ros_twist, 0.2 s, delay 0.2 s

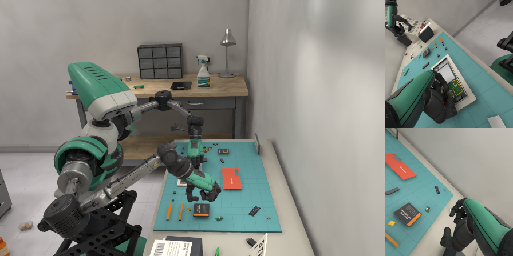R 541 -358 135, 0 0 -100, 98 18 0, 16, tips 17 25 106, 17 69 107, 6 43 74, -10 40 66, -22 39 60. L 474 51 10, 1 3 -100, 1 100 3, 11, tips 18 -28 106, 17 -65 108, 6 -45 63, -10 -42 56, -22 -42 51. Base. Camera 583 -1165 752, -8 91 -40, 100 6 -4

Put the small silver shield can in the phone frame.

right_twist: {linear: {x: 0.000, y: 0.000, z: 0.000}, angular: {x: 0.00, y: 0.00, z: 0.00}}
right_gripper: {position: 0.016}
right_thumb: {thumb_x: 0.000, thumb_y: 0.000, thumb_z: 0.000}
right_index: {index_x: 0.000, index_y: 0.000, index_z: 0.000}
right_middle: {middle_x: 0.000, middle_y: 0.000, middle_z: 0.000}
right_ring: {ring_x: 0.000, ring_y: 0.000, ring_z: 0.000}
right_little: {little_x: 0.000, little_y: 0.000, little_z: 0.000}
left_twist: {linear: {x: -0.003, y: 0.005, z: 0.005}, angular: {x: 0.00, y: 0.00, z: 0.04}}
left_gripper: {position: 0.010}
left_thumb: {thumb_x: 0.000, thumb_y: -0.006, thumb_z: 0.000}
left_index: {index_x: 0.000, index_y: 0.000, index_z: 0.000}
left_middle: {middle_x: 0.000, middle_y: 0.008, middle_z: 0.035}
left_ring: {ring_x: 0.001, ring_y: 0.003, ring_z: 0.016}
left_little: {little_x: -0.003, little_y: 0.003, little_z: 0.013}
cmd_vel: {linear: {x: 0.000, y: 0.000}, angular: {z: 0.00}}
